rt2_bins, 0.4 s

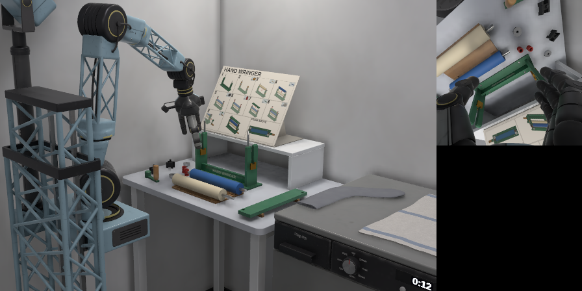R 593 113 190, 26 2 -97, 56 81 17, 121, tips 0 -76 176, 30 71 178, 0 69 178, -30 70 178. Camera -938 -1503 754, 69 67 -26, 70 -72 0

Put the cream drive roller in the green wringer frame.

0 89 78 90 137 156 31 98 128 135 128 128 117 128 128 117 128 128 117 128
